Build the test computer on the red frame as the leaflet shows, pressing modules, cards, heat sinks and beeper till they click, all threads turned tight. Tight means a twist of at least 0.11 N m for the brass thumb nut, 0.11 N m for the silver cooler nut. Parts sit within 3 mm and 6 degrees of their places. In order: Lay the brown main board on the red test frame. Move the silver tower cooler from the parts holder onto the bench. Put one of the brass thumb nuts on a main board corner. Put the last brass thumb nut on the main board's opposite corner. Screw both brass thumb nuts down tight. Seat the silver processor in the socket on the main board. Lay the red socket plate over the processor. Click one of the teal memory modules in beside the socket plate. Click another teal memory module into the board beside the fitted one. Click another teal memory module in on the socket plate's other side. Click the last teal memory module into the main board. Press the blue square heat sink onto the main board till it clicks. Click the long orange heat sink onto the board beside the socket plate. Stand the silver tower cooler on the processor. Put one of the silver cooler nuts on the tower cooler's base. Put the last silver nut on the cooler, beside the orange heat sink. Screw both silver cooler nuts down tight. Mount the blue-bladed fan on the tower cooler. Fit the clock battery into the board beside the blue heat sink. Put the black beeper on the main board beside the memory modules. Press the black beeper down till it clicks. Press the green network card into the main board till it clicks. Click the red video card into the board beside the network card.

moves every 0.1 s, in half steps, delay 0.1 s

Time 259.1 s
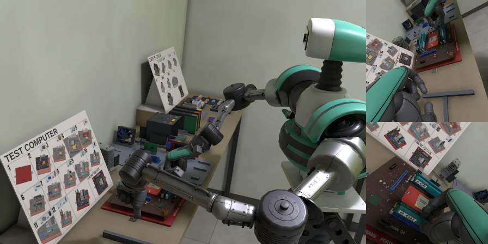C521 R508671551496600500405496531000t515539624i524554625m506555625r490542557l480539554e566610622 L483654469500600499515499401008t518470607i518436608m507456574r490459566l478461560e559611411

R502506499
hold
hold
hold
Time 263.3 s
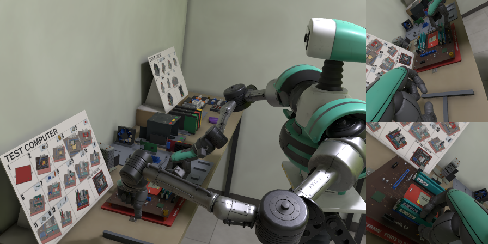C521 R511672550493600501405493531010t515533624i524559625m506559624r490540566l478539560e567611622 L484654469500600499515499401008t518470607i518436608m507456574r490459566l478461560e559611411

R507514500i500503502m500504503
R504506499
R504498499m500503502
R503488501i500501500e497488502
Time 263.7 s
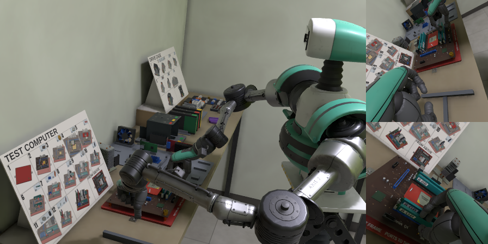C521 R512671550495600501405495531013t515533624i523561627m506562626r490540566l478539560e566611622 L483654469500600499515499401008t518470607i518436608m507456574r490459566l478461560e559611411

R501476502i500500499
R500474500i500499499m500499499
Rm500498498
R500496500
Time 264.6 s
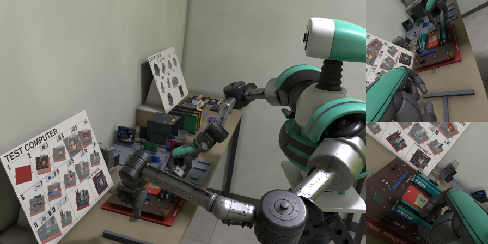C521 R511667552495600501403495525023t515528624i523566625m506566625r490540566l478539560e568607625 L483654469500600499515499401008t518470607i518436608m507456574r490459566l478461560e559610411

R480500560504462502500m500512500
R477500573507454503500i500506500
R475502580507448503500
R473502584506446501500i500501500
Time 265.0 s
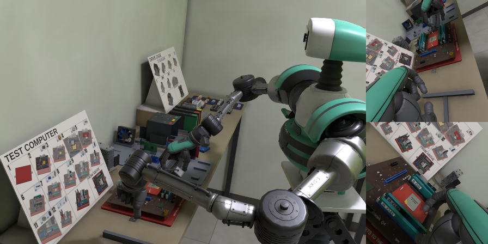C521 R506668567493600504401494492047t515516624i524578625m506578625r490540566l478539560e582599636 L483654469500600500515499401008t518470607i518436608m507456574r490459566l478461560e559610411

R473502584506446501500
R473502581505448504500
R474502578505450504500
R473500574504454502500
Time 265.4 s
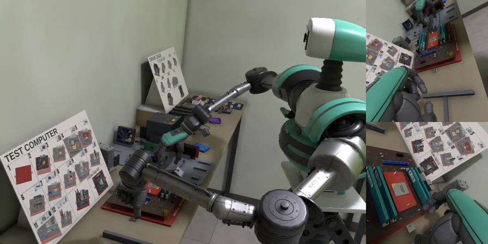C521 R501668583491599505409494459048t515515624i524578625m506578625r490540566l478539560e591593640 L483654469500600499515499401008t518470607i518436608m507456574r490459566l478461560e559610411

R475500570504458502500
R477500566507458503500
R479502568507456503500
R477502569507454503500
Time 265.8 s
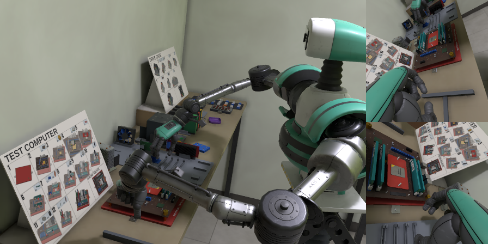C521 R495668600487599506430495429048t515515624i524578625m506578625r490540566l478539560e591593640 L483654469500600499515499401008t518470607i518436608m507456574r490459566l478461560e559610411

R473502574507452503500
R474502578506448501500e452512482
R477514569504454502500
R478528553505464504500
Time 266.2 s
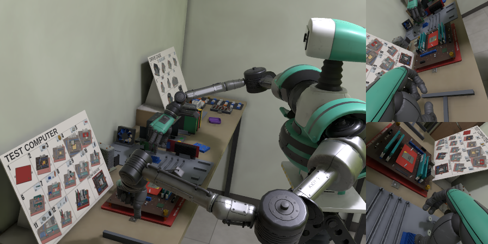C521 R490669615485599504456497410048t515515624i524578625m506578625r490540566l478539560e582596637 L483654469500600499515499401008t518470607i518436608m507456574r490459566l478461560e559611411

R490540531504480502500
R498538511
R501526504
R500510500
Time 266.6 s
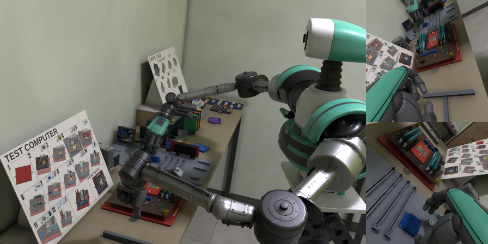C521 R488677620483598504468498405048t515515624i524578625m506578625r490540566l478539560e577600633 L483654469500600499515499401008t518470607i518436608m507456574r490459566l478461560e559611411

hold
hold
R500514500502500499500
R500528500
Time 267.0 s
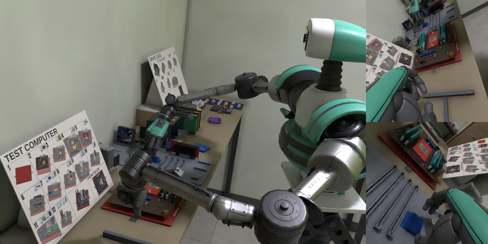C521 R488678620483598504467498405048t515515624i524578625m506578625r490540566l478539560e577600633 L483654469500600499515499401008t518470607i518436608m507456574r490459566l478461560e559611411

R500530500
R500524500
R500516500
R500512500
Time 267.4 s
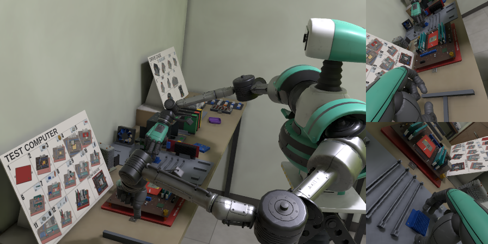C521 R488684620483599505468499405048t515515624i524578625m506578625r490540566l478539560e576603631 L483654469500600499515499401008t518470607i518436608m507456574r490459566l478461560e559611411

hold
hold
hold
Rt500505500i500495500m500495500
hold
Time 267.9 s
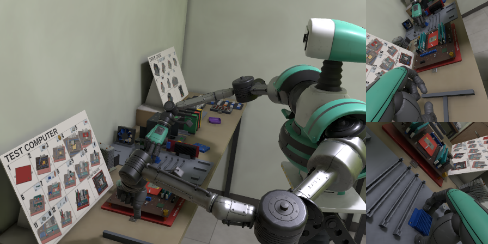C521 R488685620483599505468499405048t515515624i524578625m506578625r490540566l478539560e575603631 L483654469500600499515499401008t518470607i518436608m507456574r490459566l478461560e559611411

Ri500495500
Rt500504500i500495500m500496500
Rm500496500
Rt500503500i500495500m500496500
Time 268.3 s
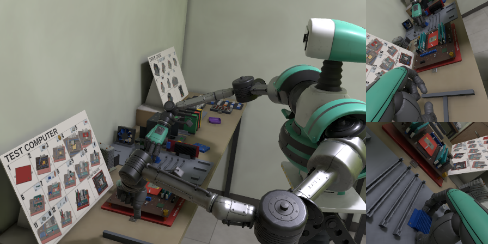C521 R488685620483599505468499405036t515520624i524571625m506571625r490540566l478539560e575603631 L483654469500600499515499401008t518470607i518436608m507456574r490459566l478461560e559611411

Rt500504500i500498500m500498500
R500500500t501518496i499492498m500493497r500500498l501500498
Rt503530491i498486496m499487495r500500497
Rt503533488i498484495m499485494r500500497l501500497
R500496500t503533488i498482495m499484494r500500497
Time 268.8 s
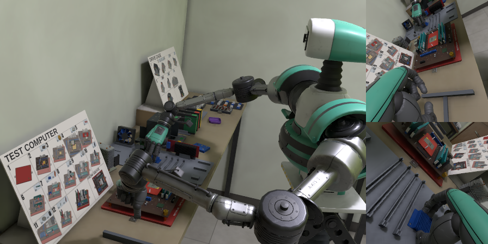C521 R488685620483599505468499405032t515523624i523570625m506570625r490540563l479539557e575604631 L483654469500600499515499401008t518470607i518436608m507456574r490459566l478461560e559611411

R500490500r500500497l501500497
R500482500t503532489r500500497
R502474499r500500497l500501498
R501474497499500498500r500501497l500500498
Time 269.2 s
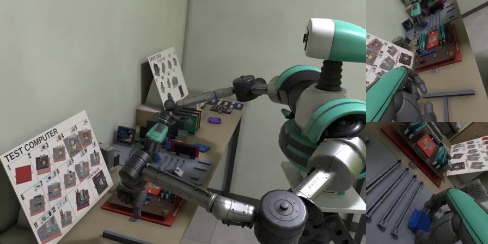C521 R488681620483599505467499405031t515524624i523570626m505568624r490540559l479540554e576602632 L483654469500600499515499401008t518470607i518436608m507456574r490459566l478461560e559611411

R500486500i498481494m500487495l500500498
hold
Rr500501498l500501499
hold
Rm500489496l502498502
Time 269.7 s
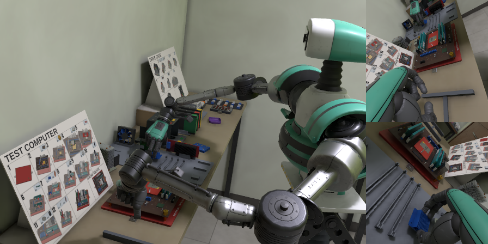C521 R488680620484599504467499405031t515524624i524570626m506568624r490541557l479540552e576601632 L483654469500600499515499401008t518470607i518436608m507456574r490459566l478461560e559611411

Rl502498502
hold
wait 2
Rm500491497
hold
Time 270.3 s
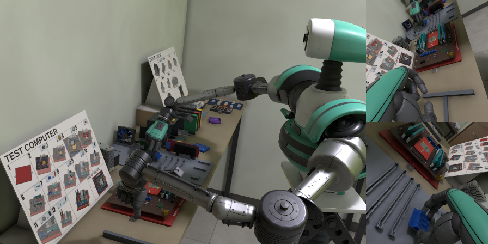C521 R488680620484599504467499405031t515524624i524570626m506568624r491542556l480538554e576601632 L483654469500600499515499401008t518470607i518436608m507456574r490459566l478461560e559611411

hold
hold
hold
R500482500
R501462497
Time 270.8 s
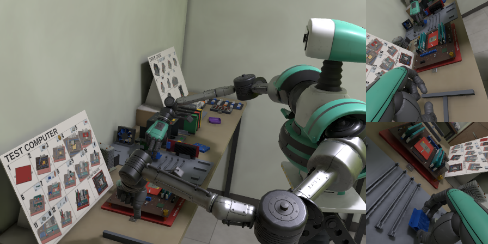C521 R488679620484599504467499405031t515524624i524570626m506569625r491542556l480538554e577601633 L483654469500600499515499401008t518470607i518436608m507456574r490459566l478461560e559611411

R502440489501506502500e520466518
R505428472501514502500
R509446438503530501500
R513476406503544501500
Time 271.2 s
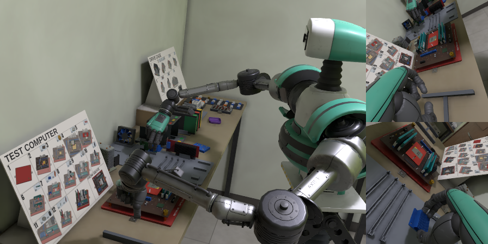C521 R488667613484598508456500410031t515524624i524570626m506569625r491542556l480538554e583594637 L483654469500600499515499401008t518470607i518436608m507456574r490459566l478461560e559610411

R513490399501546504500
R511496406501542504500
R511500413501540504500
R512500414501540504500
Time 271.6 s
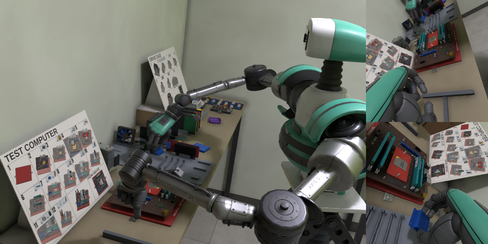C521 R491666593485598515430500428031t514524624i524570626m506569625r491542556l480538554e586592638 L483654469500600499515499401008t518470607i518436608m507456574r490459566l478461560e559611411

R510500416501540504500
R510502411502542503500
R509500399502550503500
R509500390503554505500
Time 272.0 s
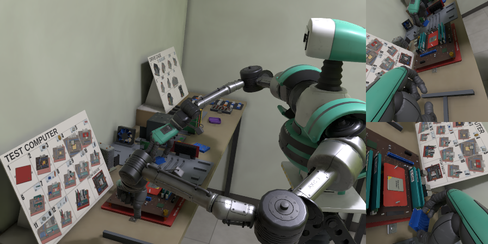C521 R493666576488597520414499450031t514524624i524570626m506569625r491542556l480538554e577596634 L483654469500600499515499401008t518470607i518436608m507456574r490459566l478461560e559611411

R509498385503556508500e407534431
R510500387503556505500
R510500387503556505500
R512502386503556505500
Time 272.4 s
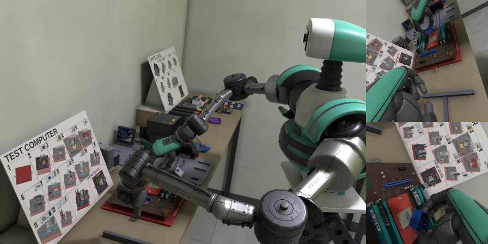C521 R496666549494596526400495494031t514524624i524570626m506569625r491542556l480538554e557604616 L483654469500600499515499401008t518470607i518436608m507456574r490459566l478461560e559611411

R512502386505556504500
R513512399504548502500e447534362
R511528420504538502500
R507538449504524502500
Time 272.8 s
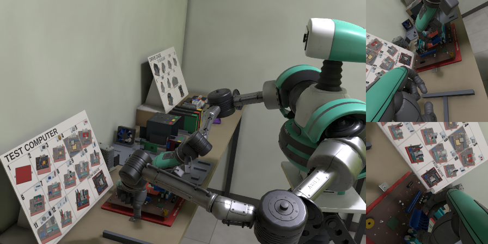C521 R498668529500596529404492526031t514524624i524570626m506569625r491542556l480538554e546612588 L483654469500600499515499401008t518470607i518436608m507456574r490459566l478461560e559610411

R503540479501510502500
R501528497500502500500
R502514503
hold
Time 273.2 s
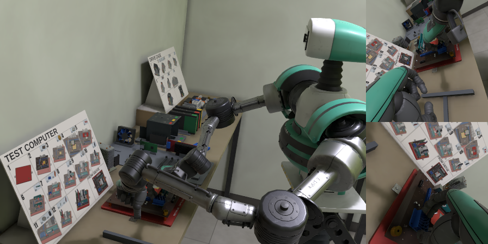C521 R499675525502595530406491533031t514524624i524570626m506569625r491542556l480538554e546616583 L483654469500600499515499401008t518470607i518436608m507456574r490459566l478461560e559611411

R500500500
hold
R499500498506502501500
R502500496513502501500
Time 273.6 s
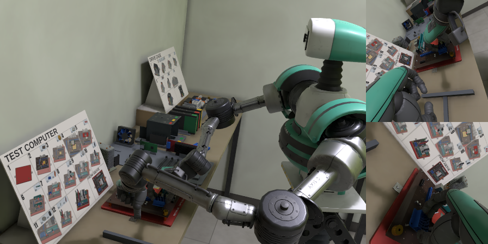C521 R498675525502595530406491533031t514524624i524570626m506569625r491542556l480538554e546616582 L483654469500600499515499401008t518470607i518436608m507456574r490459566l478461560e559611411

R502502496516502501500
R501506497
R500510500
R501510502
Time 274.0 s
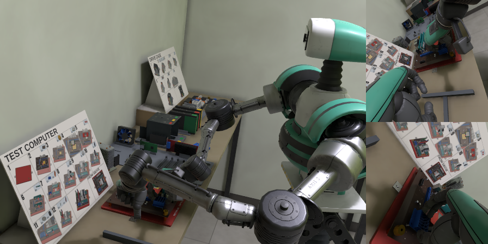C521 R499676524501593538407488533031t514524624i524570626m506569625r491542556l480538554e546616578 L483654469500600499515499401008t518470607i518436608m507456574r490459566l478461560e559611411

R501510502
R500510500
R500508500
R500498500
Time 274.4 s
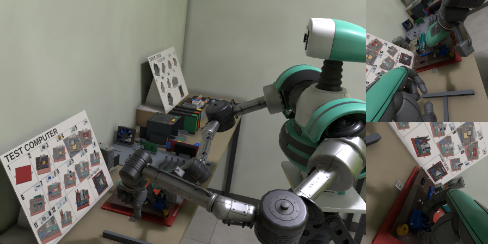C521 R499677524501592538407487533031t513524624i524570626m506569624r491542556l480538554e546617578 L484654469500600499515499401008t518470607i518436608m507456574r490459566l478461560e559610411

hold
hold
hold
hold
